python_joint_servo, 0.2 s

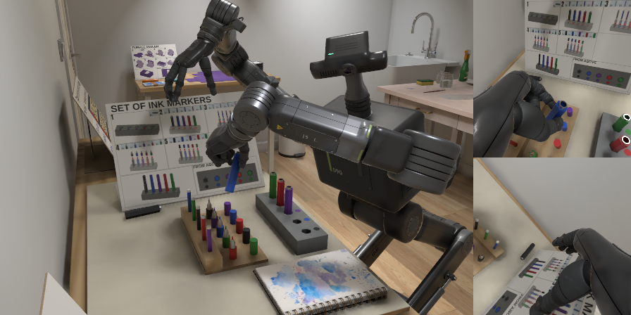R joints 169 47 -103 96 -75 92 -133, 499 -225 315, 0 0 -100, 100 0 0, 96, tips 15 -12 123, 21 106 124, 4 106 125, -13 107 122, -28 104 102. L joints 131 27 -89 79 138 -70 -1, 517 -18 194, -43 -21 -88, -43 90 -1, 6, tips 15 -32 124, 16 -61 125, 7 -45 63, -10 -43 56, -22 -42 51. Torso joints 90. Base. Camera 1026 709 536, -54 -77 -35, -81 58 -2
right.servo_j([2.942, 0.818, -1.796, 1.671, -1.302, 1.608, -2.314])
right.gripper.move(0.096)
right.move_thumb(0.015, -0.012, 0.123)
right.move_index(0.021, 0.106, 0.124)
right.move_middle(0.004, 0.106, 0.125)
right.move_ring(-0.013, 0.107, 0.122)
right.move_little(-0.028, 0.104, 0.102)
left.servo_j([2.287, 0.465, -1.545, 1.383, 2.407, -1.219, -0.024])
left.gripper.move(0.006)
left.move_thumb(0.015, -0.032, 0.124)
left.move_index(0.016, -0.061, 0.125)
left.move_middle(0.007, -0.045, 0.063)
left.move_ring(-0.010, -0.043, 0.056)
left.move_little(-0.022, -0.042, 0.051)
torso.move(0.090)
base.move(0.000, 0.000, 0.000)

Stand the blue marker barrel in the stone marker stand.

right.servo_j([2.936, 0.820, -1.800, 1.677, -1.304, 1.603, -2.311])
left.servo_j([2.280, 0.620, -1.568, 1.564, 2.442, -1.119, 0.121])
left.gripper.move(0.000)
left.move_thumb(0.016, -0.044, 0.121)
left.move_index(0.017, -0.051, 0.122)
left.move_ring(-0.010, -0.042, 0.056)
left.move_little(-0.021, -0.042, 0.051)
torso.move(0.092)
